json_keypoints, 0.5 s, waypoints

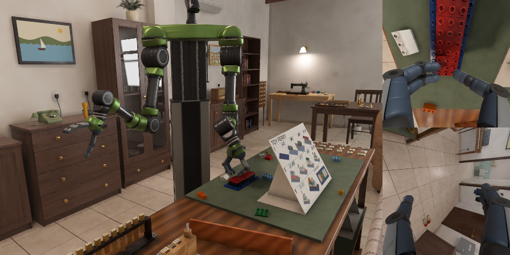R 467 -593 1055, 61 -60 -52, 36 -38 85, 126, tips 0 -75 146, 12 74 147, -12 74 147. L 528 99 865, 0 0 -100, 80 60 0, 21, tips 0 20 129, 12 -19 130, -12 -19 130. Base. Camera 1687 -310 1350, -96 17 -20, 18 98 -3
{"right": {"points": [394.1, -521.5, 1118.3, 440.5, -565.4, 993.1, 493.8, -620.5, 1117.5], "thumb": [0.0, -74.9, 145.6], "index": [11.5, 73.7, 146.7], "middle": [-11.5, 73.7, 146.7]}, "left": {"points": [528.2, 98.7, 985.2, 544.0, 111.4, 865.2, 511.2, 86.6, 865.2], "thumb": [0.0, 19.6, 129.3], "index": [11.5, -18.8, 130.4], "middle": [-11.5, -18.6, 130.3]}, "base": [0.0, 0.0, 0.000]}

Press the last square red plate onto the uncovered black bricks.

{"right": {"points": [394.0, -521.6, 1118.0, 440.5, -565.5, 992.9, 493.7, -620.6, 1117.4], "index": [11.5, 73.6, 146.8], "middle": [-11.5, 73.6, 146.8]}, "left": {"points": [528.0, 98.9, 968.0, 543.3, 111.3, 848.0, 511.6, 87.3, 848.0], "thumb": [0.0, 19.3, 130.1], "index": [11.5, -16.8, 129.4], "middle": [-11.5, -17.7, 130.5]}, "base": [0.1, 0.1, 0.000]}
